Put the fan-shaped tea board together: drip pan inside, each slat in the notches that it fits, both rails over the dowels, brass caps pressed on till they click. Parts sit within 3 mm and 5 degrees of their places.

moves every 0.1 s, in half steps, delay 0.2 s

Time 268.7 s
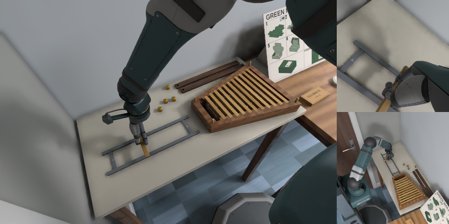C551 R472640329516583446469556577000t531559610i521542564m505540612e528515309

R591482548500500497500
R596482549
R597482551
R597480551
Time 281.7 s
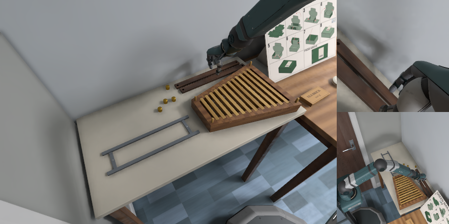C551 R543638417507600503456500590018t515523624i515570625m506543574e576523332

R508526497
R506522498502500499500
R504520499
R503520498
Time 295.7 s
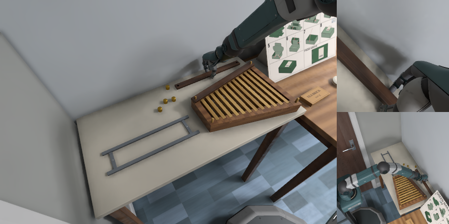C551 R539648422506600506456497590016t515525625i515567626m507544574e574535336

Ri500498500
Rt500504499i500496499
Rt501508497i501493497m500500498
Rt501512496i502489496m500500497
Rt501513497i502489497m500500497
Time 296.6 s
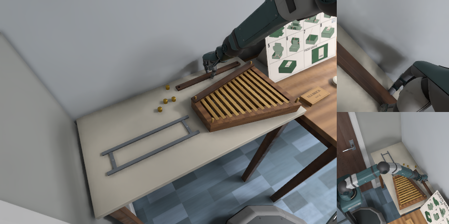C551 R539648422506600506456497590013t515526625i515563625m507544570e574535336

R501504502
R501496502m500500497
R500486500
R500470500i502490497m500500497
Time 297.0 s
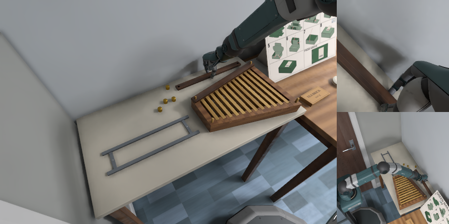C551 R539648422506600506456498590012t515526624i515563626m507544567e574534336

R500458500
R500442500
R500430497m500501498
R504428492
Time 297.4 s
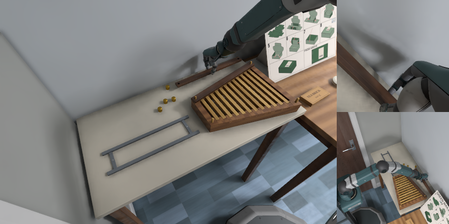C551 R539641422506600506456497590012t515526624i516563626m507544564e575531335

R509438481498502501500
R518460463497504502500
R528480443497506502500
R537492425498508504500
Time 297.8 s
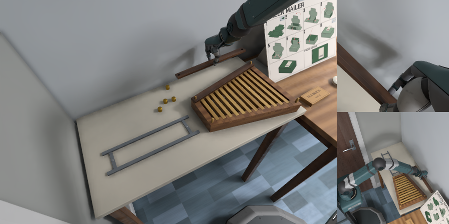C551 R540628420505600506457497590013t515527624i516563625m507545562e576520330

R544494413498508504500
R546494406495508503500
R548494405495510503500
R548496405495510503500
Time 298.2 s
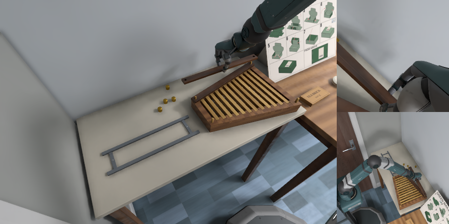C551 R548626403503600504462497592013t515527624i516563625m507545562e580508323

R548496405495510503500
R546496406497508502500
R544496407497508502500
R544496413497510502500
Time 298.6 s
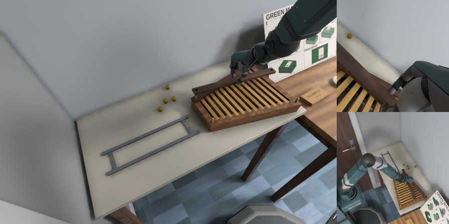C551 R558625383500600502469498595013t515527624i516563625m507545562e584497315

R541496419497510502500
R533498432497508502500
R527498444
R519498462497504500500
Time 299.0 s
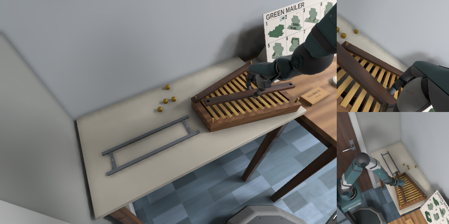C551 R567624365497600500475499597013t515527624i516563625m507545562e588490307

R514498475
hold
R502502496
hold
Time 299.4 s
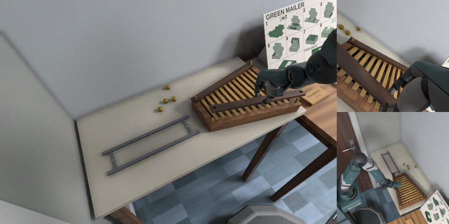C551 R571623357497600499477500597013t515527624i516563625m507545562e590488303

R500500500
hold
R501504502500502500500
R502510503500504503500
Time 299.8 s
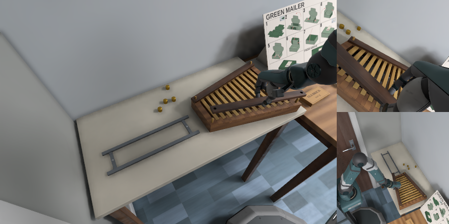C551 R571624357497600499477500597013t515527624i516563625m507545562e590488303

R502514503
R501512502
R500510500
R500510497
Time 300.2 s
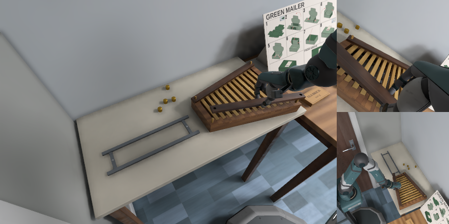C551 R571626358496600499479500598013t515527624i516563625m507545562e590489306

R502508499
R500508500
R500508500
R500510500
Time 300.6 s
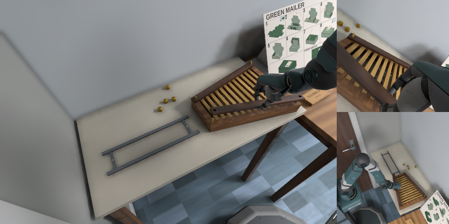C551 R571628357496600499479500598013t515527624i516563625m507545562e589490307

R502514499
R500516500
R500510500
R500504500
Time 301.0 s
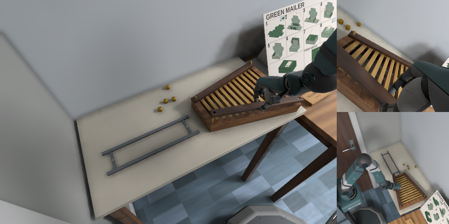C551 R571631357496600499479500598013t515527624i516563625m507545562e588493310

hold
hold
R500502500
R500506500
R500510500
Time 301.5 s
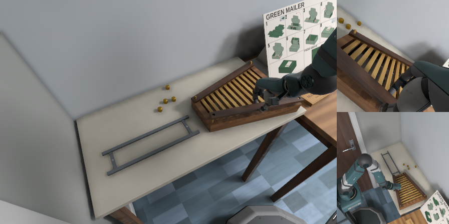C551 R571631357496600499479500598013t515527624i516563625m507545562e588493311

R500510500
R500510500
R500510500
R500510500t502512497
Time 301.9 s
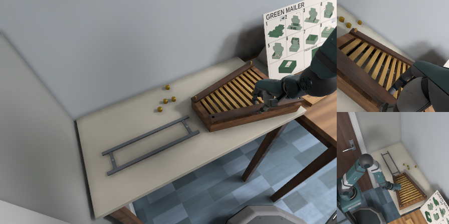C551 R571633357496600499479500598013t515527624i516563625m507545562e588495312

R500510500
R500510500
R500510500
R500508500
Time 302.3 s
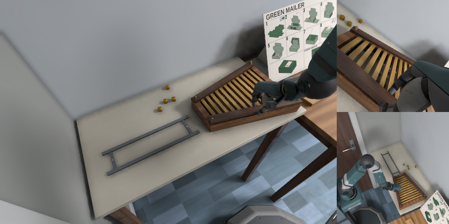C551 R571635357496600499479500598013t515527624i516564626m507545562e587496314

hold
hold
hold
Rt501506499i500495499
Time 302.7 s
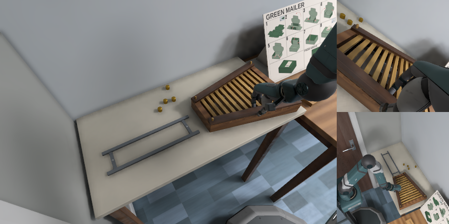C551 R571637357496600499479500598013t515527624i516564625m507545562e587498316

Rt500499500i500499500
Rt500498500i500502500
Rt500496500i500504500
Rt500496500i500504500
Rt500497500i500504500m500500501
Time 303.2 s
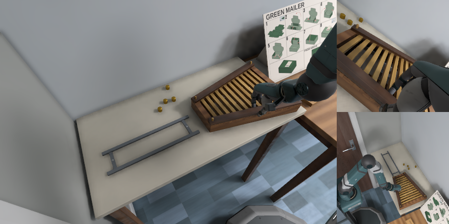C551 R571637357496600499479500598016t515524625i516565626m507545562e587498316

Rt500500499i500503500m500499505
Rt500501500m500499506
R500494500m500500506
R500484500m499500506
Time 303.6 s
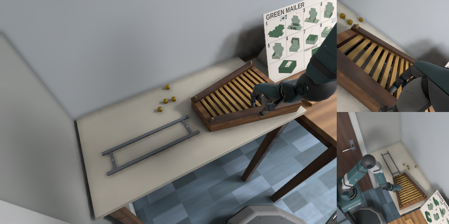C551 R571637357496600499479500598020t515522624i515570626m507544565e587498316

R500474500m499500505
R500466500m500499504
R500468500m500500502
R500474500
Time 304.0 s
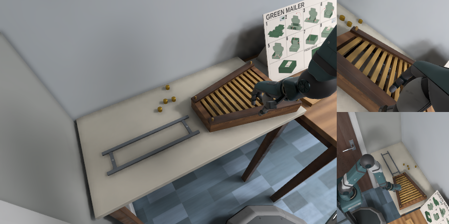C551 R571634357496600499479500598020t515523624i515571626m506544572e587495313

R500484500m500500501
hold
hold
hold
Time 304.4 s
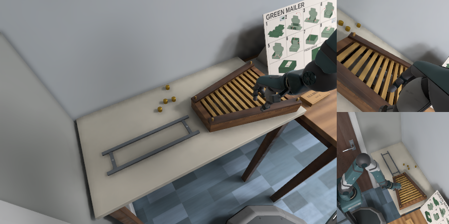C551 R571628357496600499479500598020t515523624i516571626m506544574e589491308

Ri500502500m500500501
Rt500492501i501510501m499501509
Rt500480501i503521501m498514534
Rt500473500i505525500m499536547
Rt500474498i505521498m499557538
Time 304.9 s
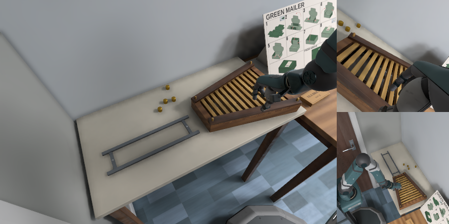C551 R571628357496600499479500598027t515519625i516577627m506543580e589491308

Rt500483497i505514498m502544517
Ri504508498m502527502
Rm501512499
hold
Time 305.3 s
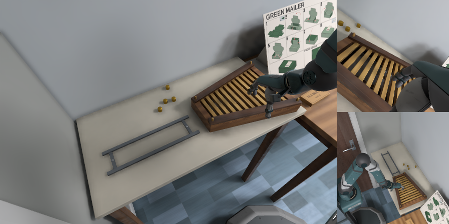C551 R571628357496600499479500598095t515490624i522603625m506597626e589491308

R497498500t500512501i500491501m500492500
R490490503500498500500t500517501i500485501m500488500
R476482505500494500500t500515501i500487500m500488500
R457486508500490500500t500513500i500489500m500488500
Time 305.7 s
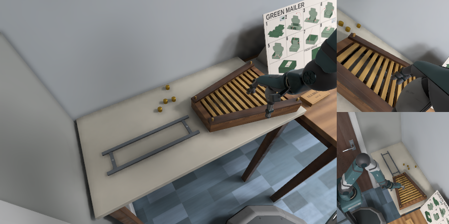C551 R570628357496600499478500598090t515495624i524599625m506600625e589491308

R435494512501486502500t500514500i500488500m500488500
R414498517500484503500t500513500i500488500m500488500
R400500517498480501500t500511500i500488500m500488500
R394500516500478500500t500509500i500488500m500488500
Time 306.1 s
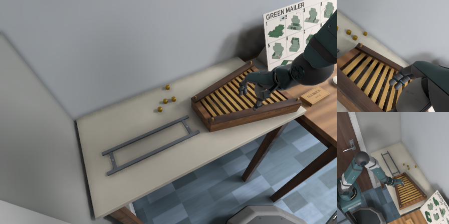C551 R560626359496600499470500596055t515513624i524583626m506584625e586490306

R392500518501478502500t500509500i500489500m500488500
R392500518501480502500t500501500i500498500m500499500
R391498516500480500500t501507499i500496499m500497499
R391498516502480499500t500500499i500498500
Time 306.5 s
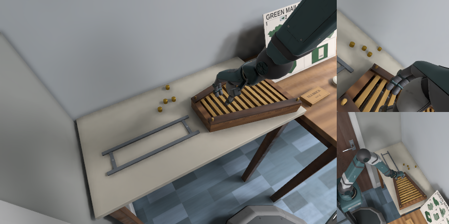C551 R538626363496600498456500590030t515524624i524569626m506570625e577494307

R391500516502480499500t500505499i500495499m500495499
R391500516502480499500t499500500i500499500m500498500
R392500518503480498500t500503500
R398500516503482498500t500497501i500502501m500502501
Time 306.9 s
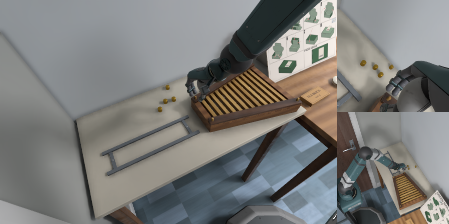C551 R516626367498600498443501582024t515527624i524565625m506567624e567499308

R406500513503484498500t500503500i500498500m500499500
R419500511504486499500t500499500i500501500m500501500
R435506509504488499500m500499500
R450522506502492499500i500501500
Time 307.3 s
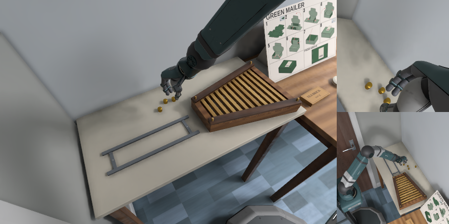C551 R495626371500600499433501574023t515528624i524566625m506567625e558506309

R462538505500496500500
R473548504
R481548504
R487538502501500502500
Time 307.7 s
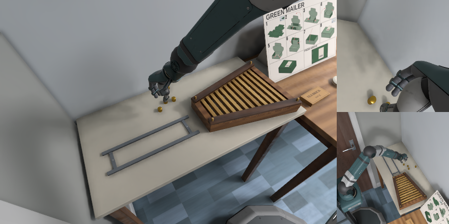C551 R485631372501600500429501571025t515527624i524567625m506567625e552514311

R491526501
R497512500
hold
hold
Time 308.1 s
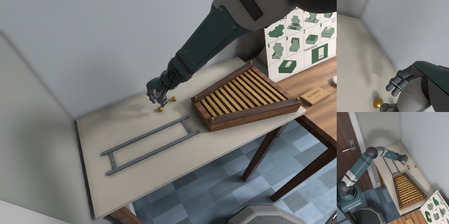C551 R483639373500600500429500570025t515527624i524566625m506567625e548521313

R500500500
R500502500
R498512501
R500522503
R500524503
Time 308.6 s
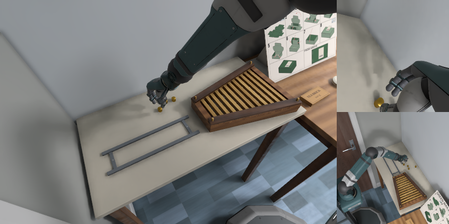C551 R483639373500600500429500570025t515527624i524566625m506567625e548521313

R501522502
R500520500
R500520500
R500518500
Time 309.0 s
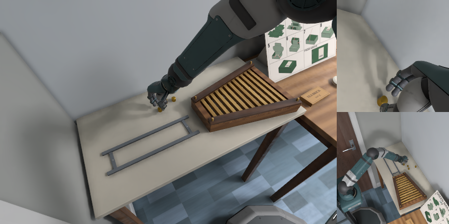C551 R483644373500600500429500570025t515527624i524566625m506567625e547525314

R500516500
R500508500
hold
hold
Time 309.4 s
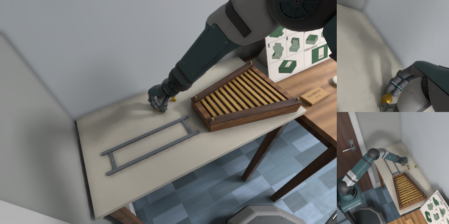C551 R483648373500600500429500570025t515527624i524566625m506567625e546528315

Rt500503500i500496500m500496500
hold
Ri500496500m500496500
Rt500503500i500495500m500496500
Rm500496500
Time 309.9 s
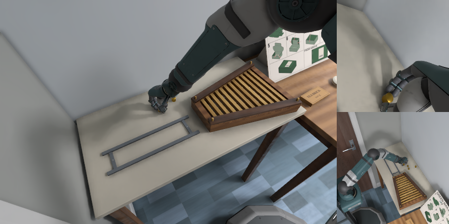C551 R483648373500600500429500570020t515529624i524564625m506564625e546528315

Rt500503500i500495500m500495500
Rt500500501i500497500m500495500
Rt500498500i499500500m500495500
Rt500501500i500499500m501500500
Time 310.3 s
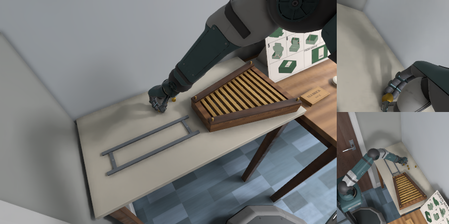C551 R483648373500600500429500570013t515531624i524559626m506559625e546528315

Rt501507498i499497499m500499499
Rt501512497i499494498m500498498
Rt500507499i499496499m500498499
Rt500507499i499496499m500498499
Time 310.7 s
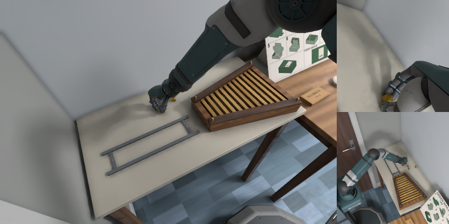C551 R483648373500600500429500570012t515530624i524558626m506557625e546528315

Rt501508498i499495498m500497499
Rt501509497
hold
Ri499494498
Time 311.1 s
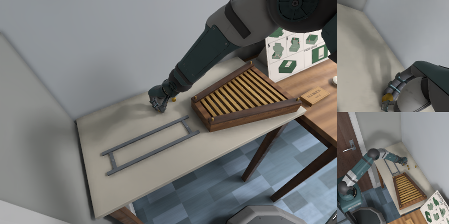C551 R483648373500600500429500570010t515532624i524558626m506557625e546528315

R500498500
R500490500m499496498
R500480500t501509498
R500468500
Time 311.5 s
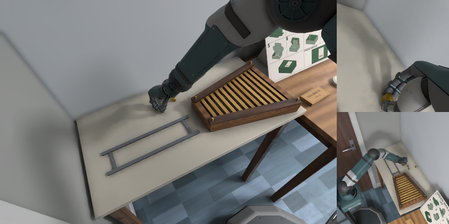C551 R483648373500600500429500570010t515532624i524558625m507557625e546528315

R500456500
R502440499t501510497
R502428499i499493498
R506428498
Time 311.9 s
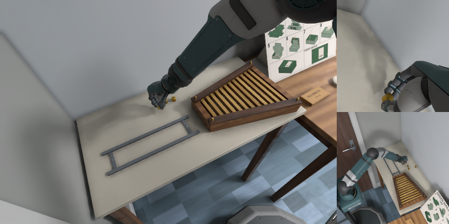C551 R483642373500600500429500570010t515533624i524558625m506556625e548523314

R511438495500502500500t501510497
R528460485498504501500m500496498
R549478475498504501500t501511497
R569492466497506500500
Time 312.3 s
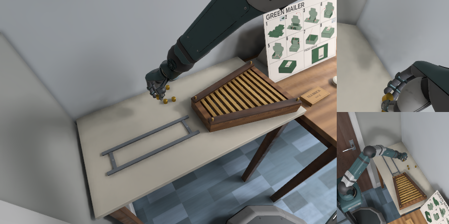C551 R485626372500600500430499571009t515533624i524558626m506557625e553511309

R580498458497506500500i498493497
R588500455500508500500
R592500454500508500500
R592500454499508498500
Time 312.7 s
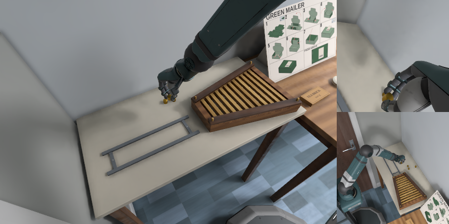C551 R497625366499600499432500574009t515533624i524558625m506556625e558504306

R586500456499508498500
R575500461499508498500
R565502467499506498500
R556504472499504498500
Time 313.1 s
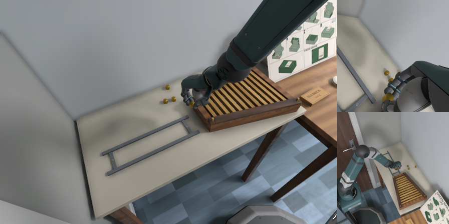C551 R516625356499600500437499577009t515533624i524558625m506556624e566496302

R547508476500504497500
R534510483
R523508491
R512504496
